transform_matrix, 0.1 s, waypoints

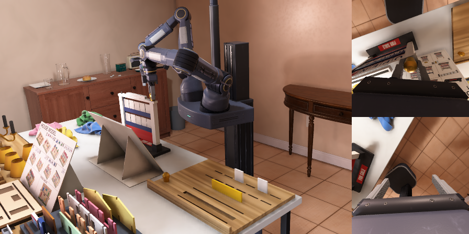R 269 -412 297, 0 0 -100, -52 -85 0, 110. L 381 79 317, 0 0 -100, 8 100 0, 31. Base. Camera 865 1778 737, -32 -90 -29, -93 35 -7
right matrix: 0.851 -0.525 0.000 0.269 -0.525 -0.851 0.000 -0.412 0.000 0.000 -1.000 0.297; gripper: 0.110
left matrix: -0.996 0.084 0.002 0.381 0.084 0.996 -0.003 0.079 -0.002 -0.002 -1.000 0.317; gripper: 0.031
base: 0.000 0.000 0.000

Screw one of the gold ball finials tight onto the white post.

right matrix: 0.851 -0.525 0.002 0.269 -0.525 -0.851 0.000 -0.412 0.002 -0.001 -1.000 0.297
left matrix: -0.896 0.444 0.000 0.382 0.444 0.896 -0.003 0.079 -0.001 -0.003 -1.000 0.317; gripper: 0.029
base: 0.000 0.000 0.001
